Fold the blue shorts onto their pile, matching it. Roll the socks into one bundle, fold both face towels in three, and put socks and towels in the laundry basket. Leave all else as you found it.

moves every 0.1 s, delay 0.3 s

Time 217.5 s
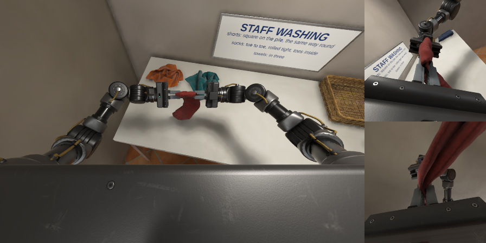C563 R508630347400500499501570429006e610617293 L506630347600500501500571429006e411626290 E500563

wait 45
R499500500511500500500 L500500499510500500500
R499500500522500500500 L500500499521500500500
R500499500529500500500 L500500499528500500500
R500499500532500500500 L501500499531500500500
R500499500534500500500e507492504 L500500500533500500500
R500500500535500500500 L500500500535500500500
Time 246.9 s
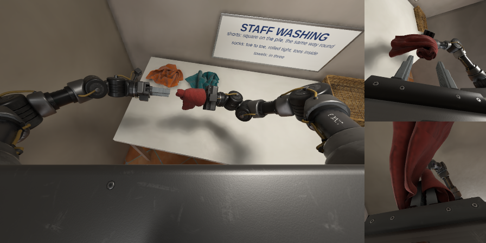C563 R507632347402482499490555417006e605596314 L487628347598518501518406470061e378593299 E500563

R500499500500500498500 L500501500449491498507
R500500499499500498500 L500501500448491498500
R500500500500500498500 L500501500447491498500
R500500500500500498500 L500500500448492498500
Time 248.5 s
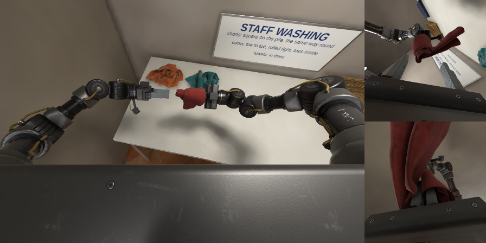C563 R508631347400490500495556417006e609589315 L487629347599510501492576564075e386611291 E500563

L500501500457496498500
R500499500500500498500 L501500500458497498500
L500500500460498498500
L500500500461498499500
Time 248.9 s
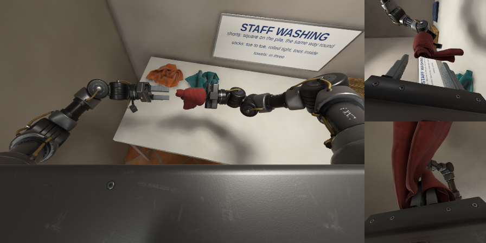C563 R507631347400493499497556417006e609588316 L487629347600508502492599509075e389615289 E500563

R500500499500500499500e503500498 L500501499463498499500
Re504500497 L500500500465498499500
R500499500500500499500 L500500500468498499500
R500500500 L501500499479499499500
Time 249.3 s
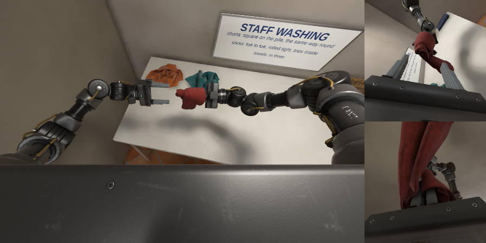C563 R508631347400494499497556417006e609587316 L487629347600506501495591458075e392618288 E500563

hold
L500500500
hold
hold
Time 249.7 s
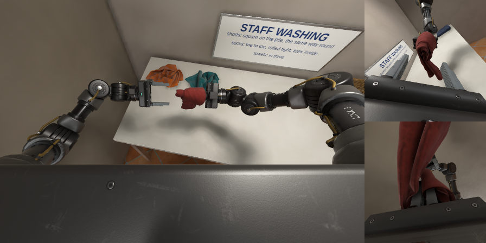C563 R508631347400495499498556417006e610587316 L487630347600505501497574432075e394620288 E500563

hold
hold
hold
hold
L505500500
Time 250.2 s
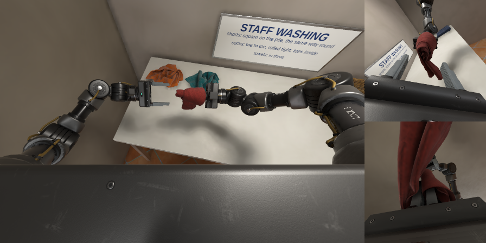C563 R508631347400495499498556417006e610587316 L487630347600505501497574433075e394620288 E500563

L511500500500499501500
L518501500
L522501500
L524501500
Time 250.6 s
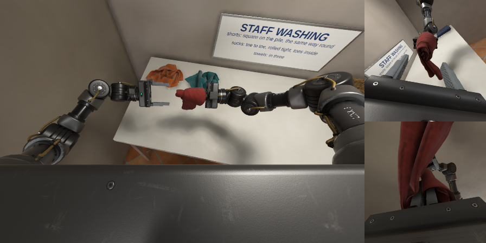C563 R508631347400495499498556417006e610587316 L488630347600505501497574433075e395620288 E500563

L523501500e512504505
L522501500
L521501500
L518501500
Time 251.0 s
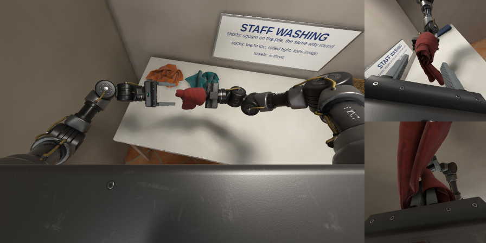C563 R508631347400495499498556417006e610587316 L496630347600506502497574433075e400622290 E500563

L515501499500500500475
L510500499
L505500500
hold
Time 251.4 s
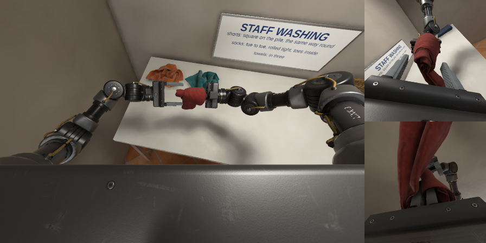C563 R508631347400495499498556417006e610587316 L504631348600506502497574433075e405623291 E500563

L500500500
L500500500500500500490
L501500500500500500490
L501500500500500500490
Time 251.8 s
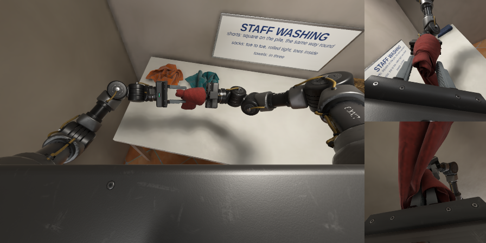C563 R508631347400495499498556417006e610587316 L506631348600505502497574433050e406623291 E500563

L500500499500500500490
L500499500500500500497
hold
hold
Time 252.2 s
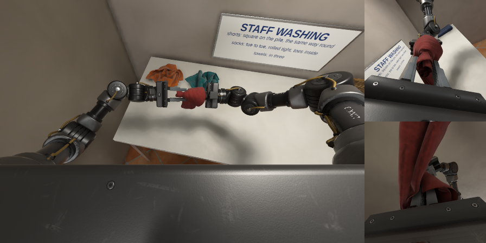C563 R508631347400495499498556417006e610587316 L506631348600506502497574433030e406623291 E500563

hold
hold
hold
L500500499
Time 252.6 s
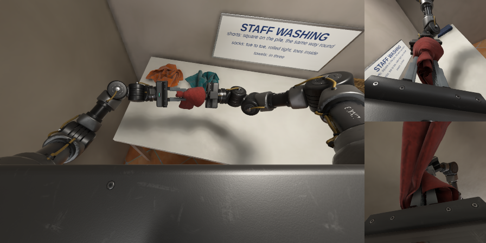C563 R508631347400495499498556417006e610587316 L506631348600506502497574433030e406623292 E500563

hold
L500500500500500500490
L501500500500500500490
L501499500500500499491
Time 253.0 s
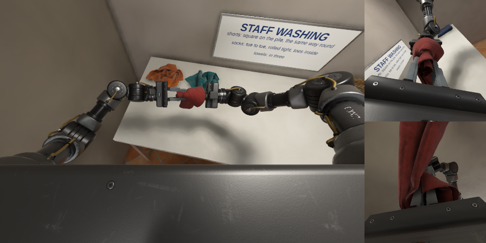C563 R508631347400495499498556417006e610587316 L506631347600506502497574433028e406623291 E500563

L501499500501500499491
L501500500501500500493
L501500500500500500494
hold
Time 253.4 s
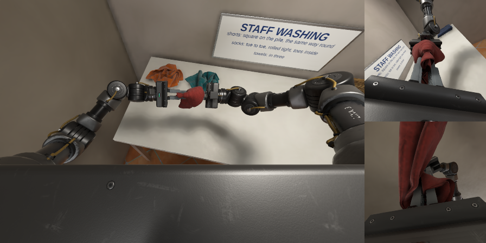C563 R508631347400495499498556417007e610587316 L506631348600505502497574432013e406623291 E500563

hold
hold
hold
L502499499
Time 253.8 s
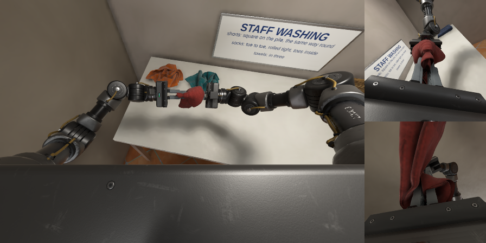C563 R508631347400495500498557418007e610587316 L506631348600505502497573432011e406623291 E500563

hold
hold
L502500500
hold
